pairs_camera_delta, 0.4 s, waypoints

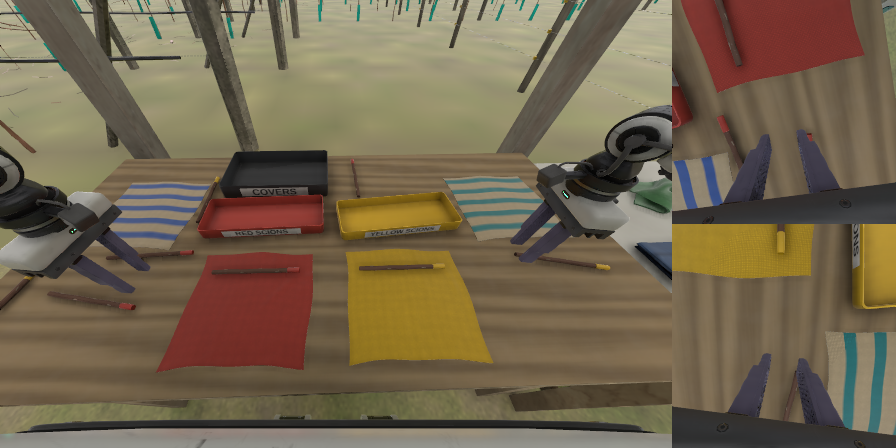R 408 53 488, 0 66 75, 12 -75 66, 36. L -402 104 443, 1 65 76, -10 75 -65, 36. Base. Head 0 49. Camera 468, 0 -66 -75

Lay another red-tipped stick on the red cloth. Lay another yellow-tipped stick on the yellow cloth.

R: position x=+134 y=+11 z=+20 rotation rx=-0.2 ry=+3.2 rz=+3.4 | L: position x=-117 y=+33 z=+1 rotation rx=-0.3 ry=+1.8 rz=+3.2 | base forward=+0 left=+0 turn_left=+0.0 | head pan=+0.1 tilt=+0.0
